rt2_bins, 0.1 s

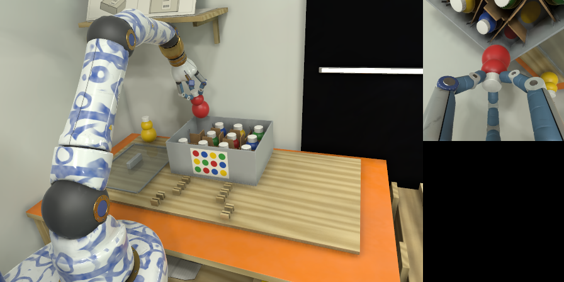R 727 94 257, 48 -2 -88, -17 98 -11, 26, tips 0 -22 147, 16 10 146, -20 11 146. Base. Camera -252 -432 617, 80 39 -45, 39 -92 -9

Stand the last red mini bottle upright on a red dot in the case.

0 128 129 127 128 128 128 234 128 128 128 128 128 128 128 128 128 128 128 128
